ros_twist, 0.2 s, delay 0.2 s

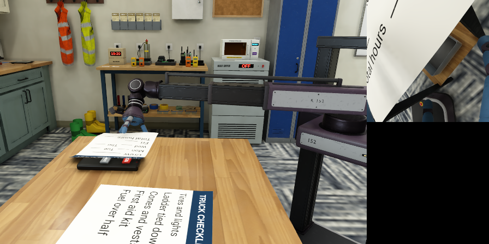R 635 -557 857, 51 47 -72, -52 -50 -69, 142, tips 0 -99 137, 71 41 147, -70 41 147. Camera 1148 289 1260, -65 -69 -31, -73 68 1

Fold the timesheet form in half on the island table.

twist: {linear: {x: 0.000, y: 0.000, z: -0.010}, angular: {x: 0.00, y: 0.00, z: 0.00}}
gripper: {position: 0.142}
thumb: {thumb_x: 0.000, thumb_y: 0.000, thumb_z: 0.000}
index: {index_x: 0.000, index_y: 0.000, index_z: 0.000}
middle: {middle_x: 0.000, middle_y: 0.000, middle_z: 0.000}
